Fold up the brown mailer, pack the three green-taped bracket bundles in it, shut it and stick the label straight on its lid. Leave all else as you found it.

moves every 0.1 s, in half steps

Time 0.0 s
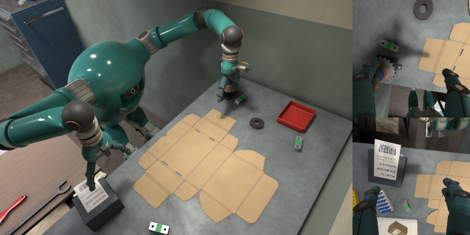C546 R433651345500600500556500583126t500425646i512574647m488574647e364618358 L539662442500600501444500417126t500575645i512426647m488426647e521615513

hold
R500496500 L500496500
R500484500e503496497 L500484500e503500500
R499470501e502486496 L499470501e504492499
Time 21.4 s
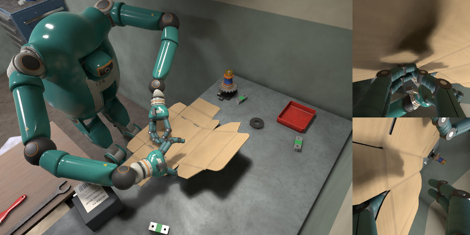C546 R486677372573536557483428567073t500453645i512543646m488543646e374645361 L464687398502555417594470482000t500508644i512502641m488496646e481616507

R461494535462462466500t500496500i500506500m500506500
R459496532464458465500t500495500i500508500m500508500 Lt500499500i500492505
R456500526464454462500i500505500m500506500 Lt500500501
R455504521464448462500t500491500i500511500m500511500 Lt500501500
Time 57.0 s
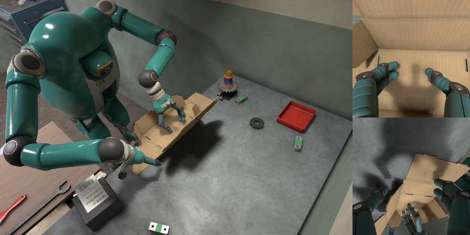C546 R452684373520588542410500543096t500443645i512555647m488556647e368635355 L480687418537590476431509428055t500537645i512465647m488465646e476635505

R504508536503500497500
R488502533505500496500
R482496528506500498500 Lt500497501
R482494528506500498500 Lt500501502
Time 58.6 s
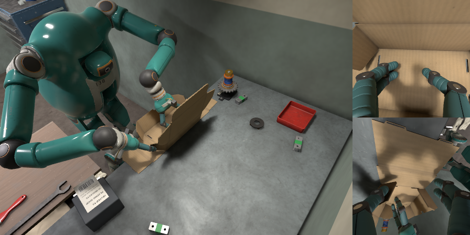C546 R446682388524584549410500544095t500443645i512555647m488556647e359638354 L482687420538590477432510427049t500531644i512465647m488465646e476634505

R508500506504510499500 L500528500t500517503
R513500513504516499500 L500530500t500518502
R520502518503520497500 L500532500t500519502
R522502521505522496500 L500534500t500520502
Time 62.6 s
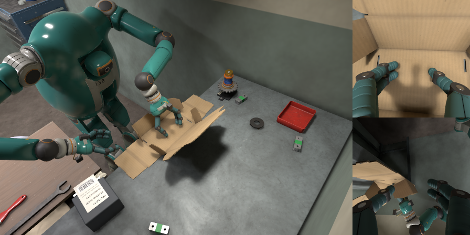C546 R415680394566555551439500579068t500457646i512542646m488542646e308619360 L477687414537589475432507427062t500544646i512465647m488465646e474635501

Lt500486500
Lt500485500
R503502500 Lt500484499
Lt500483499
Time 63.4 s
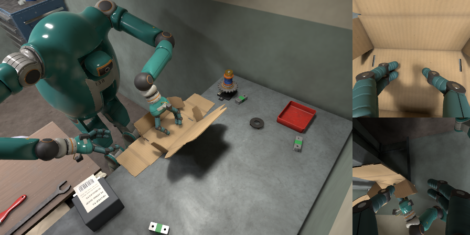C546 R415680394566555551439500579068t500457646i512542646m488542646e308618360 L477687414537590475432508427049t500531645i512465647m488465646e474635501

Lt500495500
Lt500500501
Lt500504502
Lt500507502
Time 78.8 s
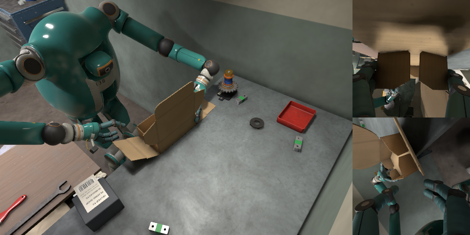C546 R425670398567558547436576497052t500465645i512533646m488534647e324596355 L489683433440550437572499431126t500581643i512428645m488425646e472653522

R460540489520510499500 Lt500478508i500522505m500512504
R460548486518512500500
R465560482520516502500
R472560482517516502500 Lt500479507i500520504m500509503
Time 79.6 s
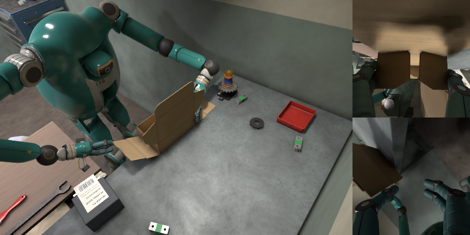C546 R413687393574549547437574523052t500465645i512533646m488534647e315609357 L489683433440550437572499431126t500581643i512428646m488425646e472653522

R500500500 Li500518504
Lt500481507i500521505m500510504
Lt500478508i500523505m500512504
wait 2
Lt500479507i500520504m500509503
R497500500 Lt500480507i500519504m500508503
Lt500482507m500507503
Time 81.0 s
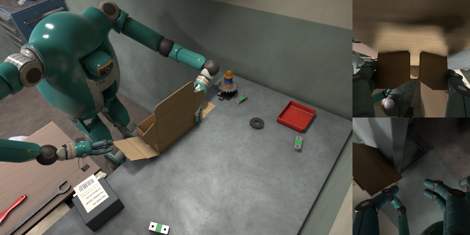C546 R413687393574549547437574522052t500465645i512533646m488534647e314610357 L489683432440550437572499431126t500580643i512428645m488426646e472653522

Re479528509 Li500516504m500505502
Re479524509 Li500517504
Re482526510
R500500500e479530512
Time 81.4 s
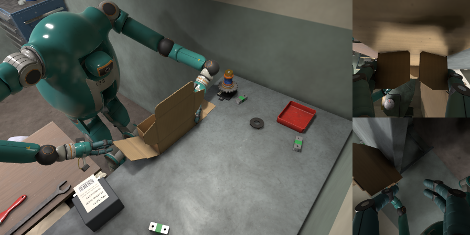C546 R413686393574549547437574523052t500465645i512533646m488534647e309615359 L489683433440550437572499431126t500581643i512428645m488426646e472653522

Re479528512
Re479534515
Re480538517 Lt500486506m500504502
Re480542519 Li500516504
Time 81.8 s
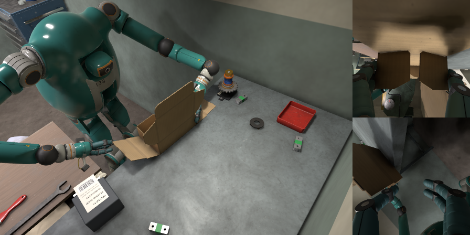C546 R413687393574549547437574523052t500465645i512533646m488534647e305622362 L489683433440550437572499431126t500581643i512428645m488425645e472654522

R500500500500498500500e479546522 Li500517504
Re478552526 Lm500505502
Re479558531
Re481560534
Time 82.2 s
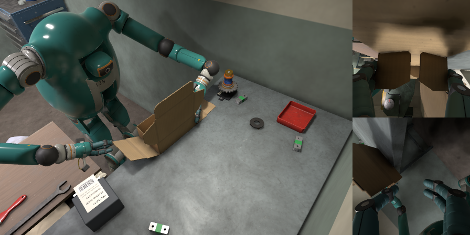C546 R413687393574549547437574522052t500465645i512533646m488534647e300634368 L489683433440550437572500431126t500581643i512428645m488425646e472654522

hold
hold
hold
R502500496
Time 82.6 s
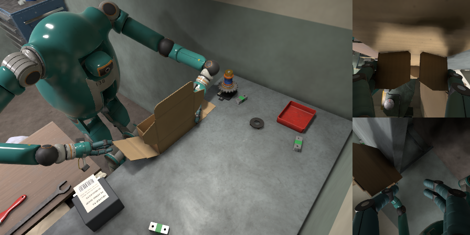C546 R413687393574549547437574522052t500465645i512533646m488534647e299638371 L489683433440550438572500431126t500581643i512428645m488425646e472653522

R505500493500498500500 L498500501501498502500
R505500491500496500500 L500500503501496502500
R505500491500494500500 L500502503500494500500
R507500489 L500502503500494500500
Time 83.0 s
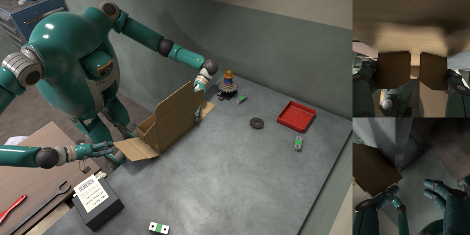C546 R414686391572549549436574520052t500465645i512533646m488534647e300639370 L489683433442550436574499433126t500581643i512428645m488425646e472655524

R508500491500496500500
R505500493 L501502502501498502500
R503500495
R511498491496508501500
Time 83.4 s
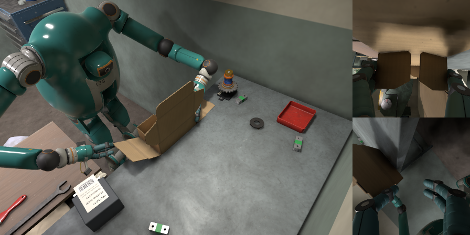C546 R415687389572549550436574520052t500465645i512533646m488534647e302640369 L489683433443550435575500434126t500581643i512428645m488425646e471655525

R523494487490518500500 L501502502502498499500
R531482487486518499500 L501504502503498497500
R535470495484512500500 L500506500506500498500
R532458505483504498500e535434464 L500508500507500496500
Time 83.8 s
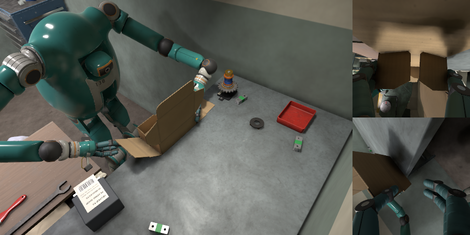C546 R422681387577553536438577518052t500465645i512533646m488534647e306630364 L489683433444553436575500434126t500581643i512428645m488425645e472655525

R531454513483496498500e536440468 L500510500506500495500
R532460517483492501500 L498510501505500496500
R535466518484490503500 L500512500
R530474514487492500500 L500512500504502499500
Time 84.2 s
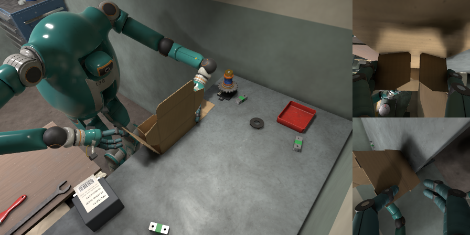C546 R429673391574558534437578505052t500465645i512533646m488534647e315619357 L489684433445555437575500434126t500581643i512428645m488425645e472655526

R519484510490494500500 Lt500487505
R515490506486494499500 L497508500502500499500
R518490503478492495500
R523490502470488491500 L499508498
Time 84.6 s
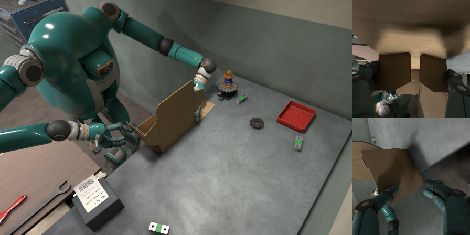C546 R433671392574560530440579491051t500465645i512533646m488534647e319620355 L489684433446556437576500434126t500581643i512429645m488425645e472655526

R527488504461484488500
R529486504459484487500
R529486504460484489500t500496500i500504500m500503500
R528490506464486491500t500495500
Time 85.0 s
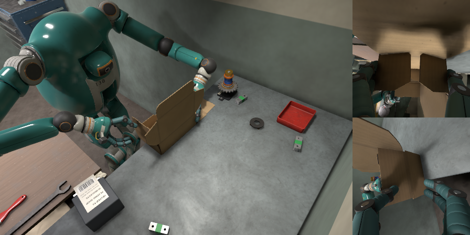C546 R438668393576561522448577463052t500465645i512534646m488534647e325625354 L489684433446556437575500434126t500581643i512429645m488425645e472654526

R528494508472490492500t500495500
R526500512485494494500t500496500
R526504515494498499500t500495500i500501500m500502500
R527510520495500504500
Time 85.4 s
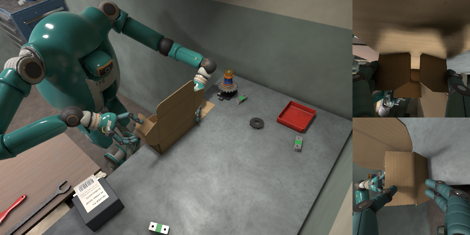C546 R445668395577562517453573450059t500461645i512537646m488537647e331632354 L489684433446556437576500434126t500581643i512429645m488425645e472654526

R528514521491500508500t500497500m500501500
R529520520484500516500t500498501
R529526520476500525500t500503501i500496501m500496500
R524532517467500532500t500504500i500495500m500495500
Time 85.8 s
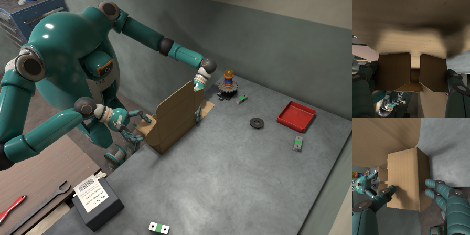C546 R450672399570571510446562443060t500460646i512537646m488537647e346639354 L489684433446556437576500434126t500581643i512429645m488425645e472654526

R516534510460502536500t500509500i500492500m500491500
R509534505458502537500t500512500i500489500m500489500
R504532502457502536500t500512500i500495500m500499500
R499530498458502534500t500499500i500495500m500502500
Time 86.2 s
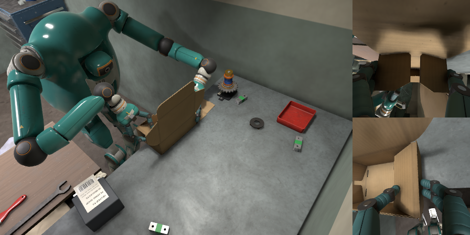C546 R451679401550586486434526429043t500468646i512527647m488529647e370641358 L489684433446556437575500434126t500581642i512429645m488425645e472654526

R496528495460502530500t500504499i500497499m500495499
R495522497466502525500t500504498m500494499e573484523
R494518499472502523500t500506498i500497499m500494499e564472518
R494514499477500519500t500505499i500497500m500496500e551468515
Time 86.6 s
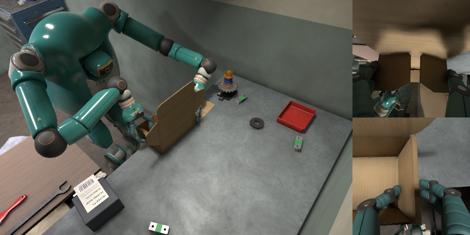C546 R450684400531587461432492428036t500471644i512524646m488525646e386637363 L489684433446556437575500434126t500581642i512428645m488425645e472655526

R496510501481500515500t500504500m500497500e543470514
R497510503485500513500t500504500i500498500e537478514
R497508503488500510500t500504500i500498500m500497500e531484513
R496508501492500509500t500504500i500497500e520486509
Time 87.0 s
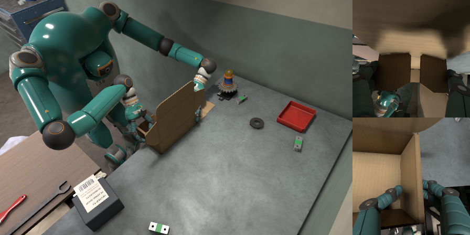C546 R449685400524585452433479429030t500474644i512521646m488522646e395632366 L489684433445556437575500434126t500581643i512429646m488425645e472655526

R496508498495500507500m500497500e512486505
Rt500504500i500497500m500497500e508484501
hold
R497504497t500504500i500497500m500498500e502486496
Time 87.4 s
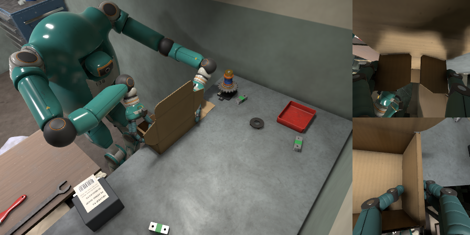C546 R449685400522584451433476430025t500477645i512518646m488519646e397629366 L489684433445556437575500434126t500581643i512429646m488425645e472655526

R496502495502498499500t500504499m500497499e499480496
R496502495505498493500t500504499i500497499e490474488 Lt500488505
R495502497511500488500t500504499i500498500m500498500e479472481
R495500497517500483500t500505499i500498500m500498500
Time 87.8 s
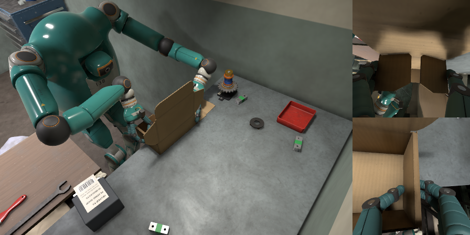C546 R448685400527585455432484429020t500478645i512515645m488516645e395624364 L489684433445556437575500434126t500581643i512429646m488425645e472655526

R497498497522498479500t500506499i500498500m500497500
R497498497525498477500t500507498i500497499m500496499
R497498497523500478500t500507498i500496499m500496499
R497498497519500482500t500508498i500495499m500496499
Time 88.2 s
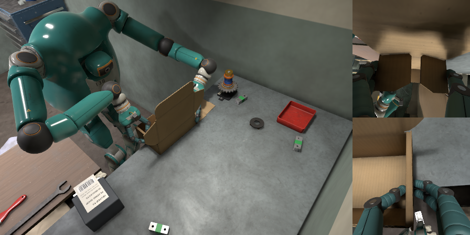C546 R448685399539587468431504427014t500482644i512513645m488513645e384623358 L489684433445556438575500434126t500581643i512429646m488425645e472654525

R497498497513500487500t500508498i500495499m500496499
R499498498508500494500t500509498i500495499m500495499
Rt500510496i500494498m500495498
Rt500511496i500493498m500494498 Lt500489504
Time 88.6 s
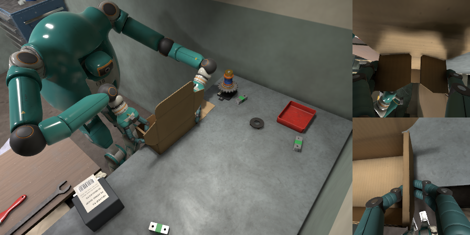C546 R448685399543586473432512428010t500484644i512510645m488511645e379623356 L489684433445556438575500434126t500581643i512429646m488425645e472654525

Rt500512496m500493498
Rt500512495i500492497m500492497
Rt500512495i500491497m500491497 Lt500489505
Rt500511495i500491497m500491497 L499506498500500497500t500492504i500511503m500504502
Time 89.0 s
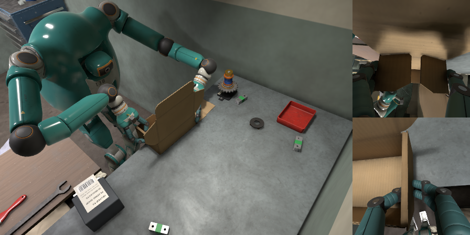C546 R448685399543586473432512428005t500487644i512509645m488510644e379623356 L489684433445556438575500434126t500581642i512429646m488425645e472654525

Rt500510496i500492497 L499504498505502493500t500497501i500504501m500501500
Rt500509496i500493497m500493497 L499500496510504490500t500501500i500499500m500499500
Rt500510496i500492497m500492497 L498498491514506486500t500501499i500498500m500498499e506486485
Rt500507497i500494498m500494498 L495494491519506482500t500502498i500497500m500497499
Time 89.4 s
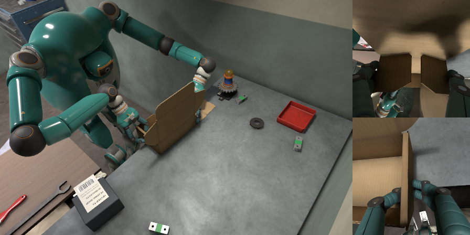C546 R448685399543586473432512428005t500487644i512509645m488509645e379624356 L489684433449565445573500432126t500584641i512427645m488422644e473652524

Ri500495498m500495498 L499490496520506481500t500503498i500496500m500496498
Rt500508497i500494498 L508486506519506482500t500506496i500489495m500492495
Rt500506498i500495498m500496499 L518482522517504483500t500503497i500491495m500493495
L524478532516500484500t500487507i500504503m500505503
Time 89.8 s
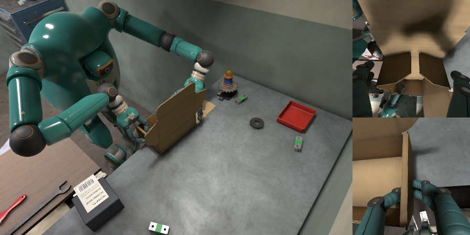C546 R448685399543586473432512428006t500486644i512509645m488509645e379623356 L492681436457579456571500430126t500588638i512418642m488415640e476646522

L519470536513500487500t500489507i500505503m500505503
L509460536511500491500t500493505i500506503m500505503
Ri500496499 L501454536508500494500t500496502i500507502m500505503
Rt500506498m500496499 L495450535506500495500
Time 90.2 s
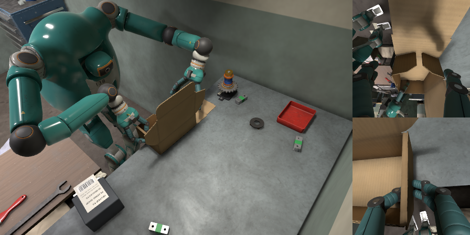C546 R448685399543586473432512428006t500486645i512509645m488509645e379624356 L493673443462584461571500430126t500578644i512425646m488421644e480641528

Rt500505498 L491448533503502495500t500497501i500504501m500505503
L489452527501504494500t500498500i500506500m500506501
Rm500497499 L486462514494508492500t500498500m500506501
Rt500504498i500497499 L482472500483514488500t500497500i500505500m500505500
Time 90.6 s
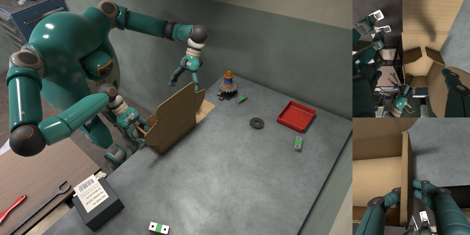C546 R448685399543586473432512428006t500486645i512509646m488509645e379624356 L491663448466586462569496428126t500574645i512433647m488429647e481638534

L478484489473520486500t500495500i500505500m500505500e491524518
Rt500504499m500498500 L478490482469522484500t500495500i500505500m500504500
L477490478466524484500t500495500i500505500m500505500
L477490478466524484500t500496500i500505500m500504500
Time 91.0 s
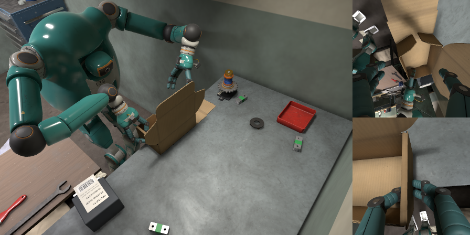C546 R448685399543586473432512428007t500486645i512509646m488510646e379624356 L486660444469580449555471421114t500568645i512439647m488435647e479643537

Rt500505498m500497499 L475492479466524484500t500496500i500505500m500504500
Rt500504498 L475492479468524483500t500496500i500505500m500504500
Rt500503499i500498500m500498500 L477490478468524483500t500496500i500505500m500504500
L478490477469522484500t500496500i500505500m500504500
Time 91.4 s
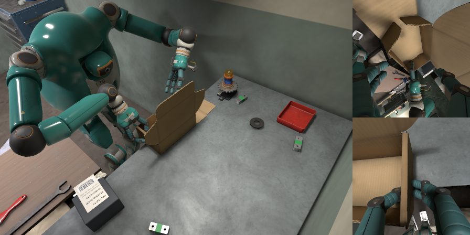C546 R448685399543586473432512428007t500486645i512509646m488509646e379624356 L481657439468570436535446424103t500562646i512445646m488440647e476649539

L478492474472520484500t500496500i500505500m500504500
Rt500503499m500499499 L479494468473518483500t500496500i500505500m500504500
Ri500499499 L478498458479512484500t500496500i500505500m500504500
Rt500502499 L478500451486506483500t500496500i500505500m500504500
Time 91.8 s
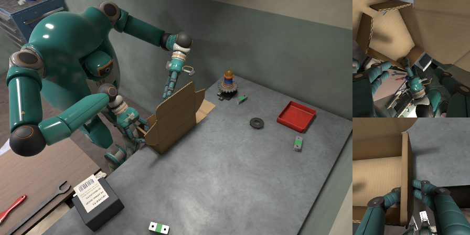C546 R448685399543586473432512428007t500485645i512509646m488510646e379624356 L476656431467560427516427433091t500557646i512451646m488445647e474653537

Ri500499500m500499500 L480500447488504482500t500496500i500505500m500504500
Rt500503499i500498500 L478502445489502483500t500496500i500505500m500505500
L480502444489502483500t500496500i500505500m500505500e491510461
Ri500498499m500498499 L480500444490502482500t500496500i500505500m500505500e490508459
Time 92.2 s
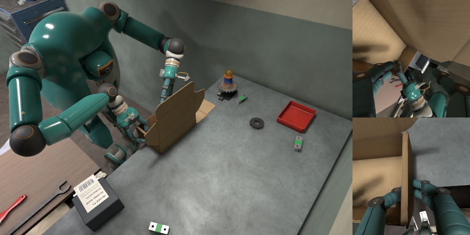C546 R448685399543586473432512428008t500485645i512509647m488510646e379624356 L471656418473558423504421439081t500552646i512457646m488451647e472655529

L478500445490502482500t500496500i500505500m500505500
L480500447490502482500t500496500i500505500m500505500
L480502447489502483500t500496500i500505500m500505500
L480500447490502485500t500496500i500505500m500505500
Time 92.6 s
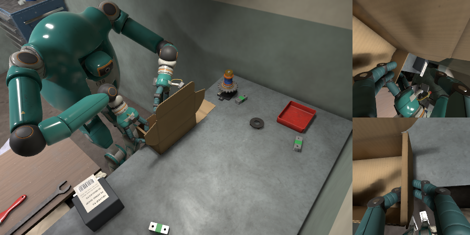C546 R448685399543586473432512428007t500485645i512509646m488510646e379624356 L467656406479555419492416446070t500547646i512463646m488457647e470656521

L480502454493500488500t500496500i500505500m500505500
L481504461t500496500i500505500m500505500
L479506468497498497500t500495500i500505500m500505500
L480506470t500495500i500505500m500505500
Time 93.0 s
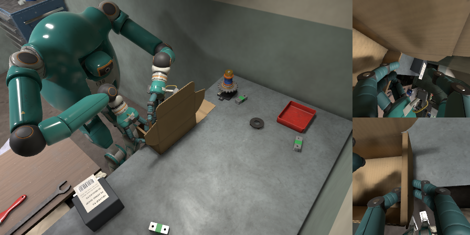C546 R448685399543586473432512428007t500485645i512509646m488510646e379624356 L463656399482553417489415448061t500543646i512468646m488462647e468656515

L481508471500498500500t500495500i500505500m500505500
L480506472t500495500i500505500m500505500
L480506472500498500500t500495500i500505500m500505500
L481508471t500495500i500505500m500505500
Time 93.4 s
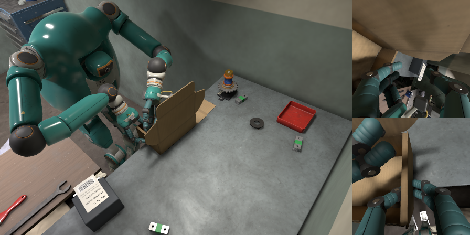C546 R448685399543586473432512428007t500485645i512509646m488510646e379624356 L458658392483553417490415448048t500536646i512474646m488468647e466656509

L481510474500498500500t500495500i500505500m500505500
L486514480t500495500i500505500m500505500
L490520488t500495500i500505500m500505500
L494522492t500495500i500505500m500505500
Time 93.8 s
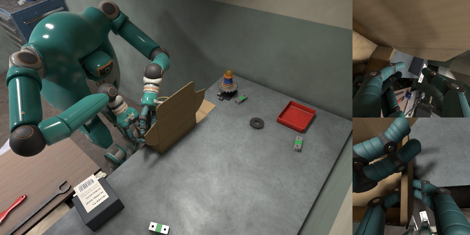C546 R448685399543586473432512428007t500485645i512509646m488510646e379624356 L456662388484553417490415448036t500530646i512480646m488474647e464657506

L496516495t500495500i500505500m500505500
L499508498t500495500i500505500m500505500
Lt500495500i500505500m500505500
Lt500495500i500505500m500505500
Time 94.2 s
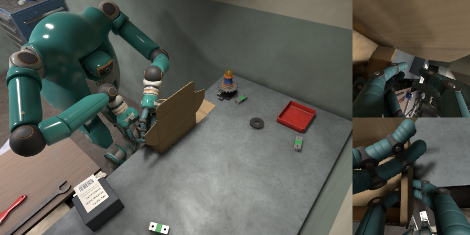C546 R448685399543586473432512428007t500485645i512509646m488510646e379624356 L455663387484553417490415448024t500524646i512486647m488480647e463658506

Lt500495500i500505500m500505500
Lt500495500i500505500m500505500
Lt500495500i500505500m500505500
Lt500495500i500505500m500506500
